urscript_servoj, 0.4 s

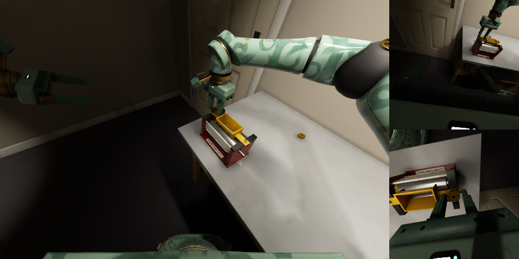R joints 111 16 -103 74 -109 100 -101, 575 -80 141, -1 -1 -100, 81 59 -1, 36. L joints 68 82 -52 96 -59 64 -79, 538 354 250, 46 -77 -44, -86 -52 0, 110. Torso joints 256. Base. Head 0 50. Camera 179 1 486, 64 0 -77, 0 -100 0
servoj([1.9412, 0.2839, -1.8014, 1.2995, -1.8945, 1.7482, -1.7619]) # right
rq_move(171) # right
servoj([1.1896, 1.4337, -0.9013, 1.6829, -1.0241, 1.1249, -1.3752]) # left
rq_move(0) # left
set_torso([0.256])
set_base([0.000, 0.000, 0.0000])
set_head([0.0009, 0.8720])

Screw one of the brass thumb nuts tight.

servoj([1.9825, 0.2779, -1.8651, 1.3084, -1.8181, 1.6910, -2.6798]) # right
rq_move(254) # right
set_base([0.000, 0.000, -0.0004])
set_head([0.0013, 0.8708])
